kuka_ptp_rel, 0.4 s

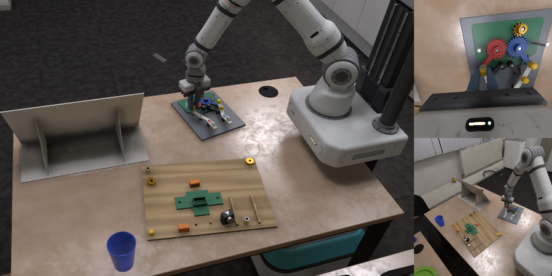R joints 28 42 113 0 26 -132, 490 -232 61, 0 0 -100, -97 -23 0, 14. Torso joints 486. Base. Camera 895 994 1076, -27 -69 -67, -95 30 6

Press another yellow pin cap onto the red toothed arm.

PTP_REL {A1 0.06, A2 0.72, A3 0.31, A4 0.39, A5 -1.66, A6 -0.41}
GRIP(0.4)
